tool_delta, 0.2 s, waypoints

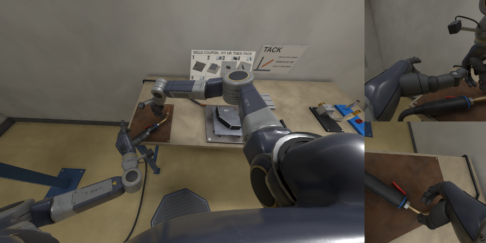R -133 580 454, 20 96 -19, -64 28 72, 28, tips 15 26 124, 24 68 125, 7 68 125, -10 40 66, -22 39 59. L -234 535 305, 3 63 78, 66 57 -48, 71, tips 102 -18 85, 24 -130 110, 4 -78 125, -12 -78 122, -27 -80 109. Base. Camera 649, 0 81 58, 100 0 0

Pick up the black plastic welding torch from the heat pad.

R500500503500500500499t500500500i500499500m500500500r500500499l500500500 L500500500500500500501t500500500m500501500r500500500l500500500 B500500500
